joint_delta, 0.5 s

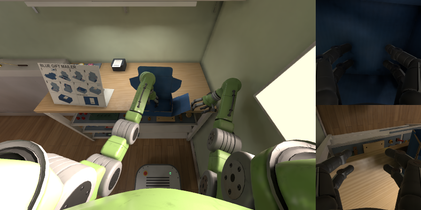R joints 24 -7 80 30 79 -142 -48, 504 -282 911, 3 40 -91, 6 91 40, 64, tips 19 -40 147, 18 40 147, -18 40 147, -18 -40 146. L joints -16 13 51 42 49 -133 -26, 570 58 877, 1 0 -100, 0 100 0, 63, tips 18 39 146, 18 -40 146, -18 -40 146, -18 40 146. Torso joints 701. Base. Head 0 55. Camera 102 -2 1538, 57 0 -82, 0 -100 0

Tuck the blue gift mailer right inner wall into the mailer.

R421434615493515492612499t500499500i500500500m500500500r500500500 L501503486499492512492501t500500500i500501500m500499500r500501501
